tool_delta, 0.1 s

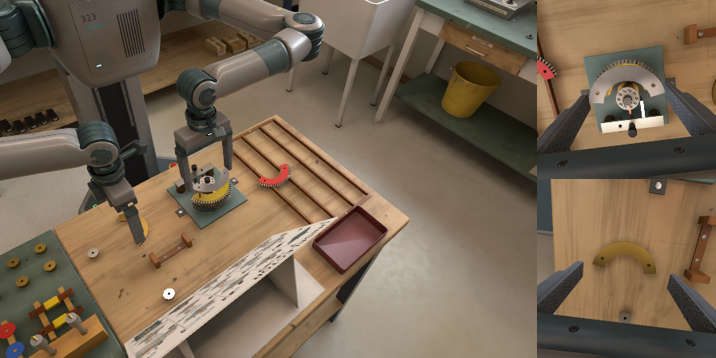R -288 767 502, 0 100 0, 65 0 -76, 128. L -94 718 619, 6 100 -6, -75 0 -67, 113. Base. Camera 821, 7 76 65, 100 -9 0

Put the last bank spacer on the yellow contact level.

R500500500 L499500507500500500494 B500500500
